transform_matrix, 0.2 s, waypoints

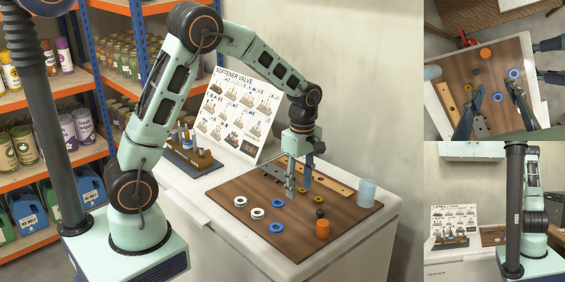R 482 -84 130, -1 1 -100, -100 0 1, 54. Base. Camera -235 -722 784, 50 73 -46, 81 -59 -7
matrix: -0.002 -1.000 -0.008 0.482 -1.000 0.002 0.006 -0.084 -0.006 0.008 -1.000 0.130; gripper: 0.054
base: 0.000 0.000 0.000

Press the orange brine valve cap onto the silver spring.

matrix: -0.003 -1.000 -0.004 0.486 -1.000 0.003 0.001 -0.135 -0.001 0.004 -1.000 0.119
